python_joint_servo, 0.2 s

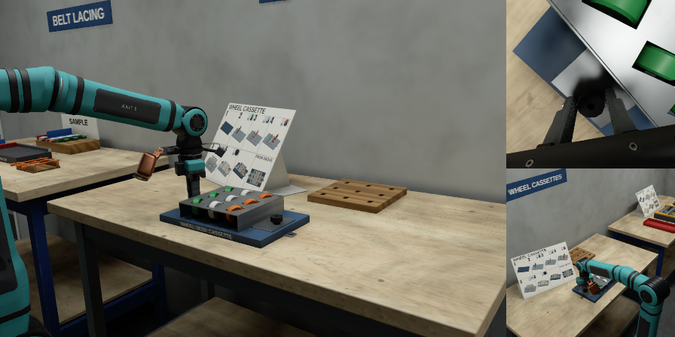R joints -12 -8 115 0 72 -162, 552 102 40, 0 0 -100, -11 -99 0, 38. Camera 89 -1094 420, 47 85 -23, 87 -49 -4
arm.servo_j([-0.205, -0.139, 2.013, 0.002, 1.264, -2.826])
arm.gripper.move(0.038)

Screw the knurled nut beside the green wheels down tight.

arm.servo_j([-0.205, -0.141, 2.013, 0.002, 1.264, -2.828])
